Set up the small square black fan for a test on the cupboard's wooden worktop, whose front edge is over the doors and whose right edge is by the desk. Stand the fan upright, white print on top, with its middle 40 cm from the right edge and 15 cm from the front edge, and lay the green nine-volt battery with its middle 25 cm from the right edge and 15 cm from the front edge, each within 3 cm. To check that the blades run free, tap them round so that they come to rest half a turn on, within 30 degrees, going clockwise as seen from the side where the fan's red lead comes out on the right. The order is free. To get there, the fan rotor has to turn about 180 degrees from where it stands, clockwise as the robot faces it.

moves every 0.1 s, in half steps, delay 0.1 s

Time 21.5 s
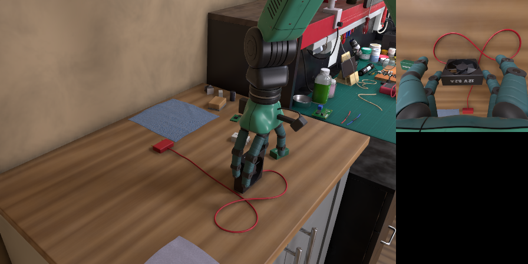C530 R531608407500600500435500424126t518426647i518574646m482557652r482443652e546488359

R512476489495520515500m500513495r500487495
R513474487494524520500
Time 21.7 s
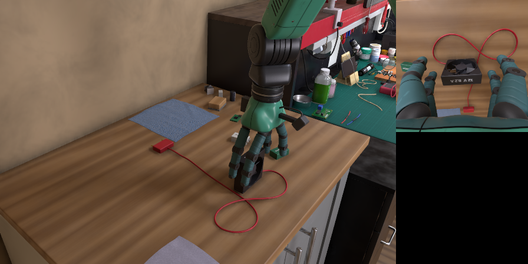C530 R532606406496600498431496428126t518426647i518574646m482569649r482431649e549486358

R511476485495528522500
R507480486493532522500
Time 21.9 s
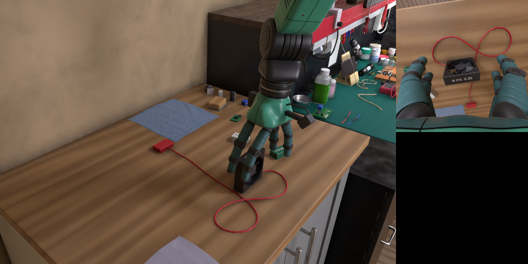C530 R533603404488599497425489434126t518426647i518574646m482573647r482427647e552484357

R499486488493532522500
R496492491493532522500t500506500i500493501m500494500r500506500
